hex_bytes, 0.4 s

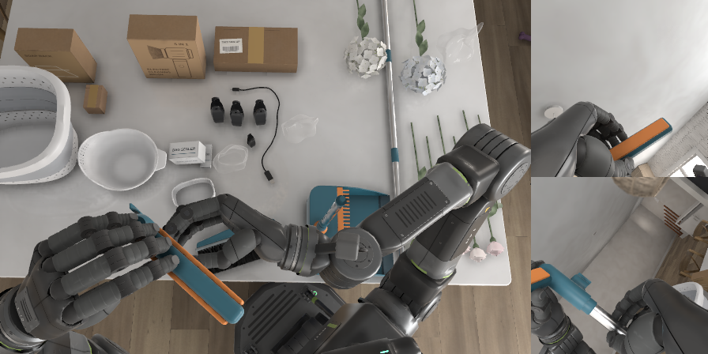R -105 534 64, -89 -10 -45, -44 -7 89, 13, tips 16 32 124, 21 61 124, 5 58 125, -12 57 121, -27 58 109. L -90 402 38, 89 10 45, -12 99 2, 20, tips 16 -27 124, 22 -63 125, 4 -62 125, -12 -62 121, -28 -60 109. Camera 2171, 1 96 28, 100 -1 0

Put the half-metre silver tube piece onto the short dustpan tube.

7FF80A7FB800800800FFF7F48007F88008008007FD80F8087F980E8018008008007FE8047D28329AA831F07800800800800800800800800800800800800800800800
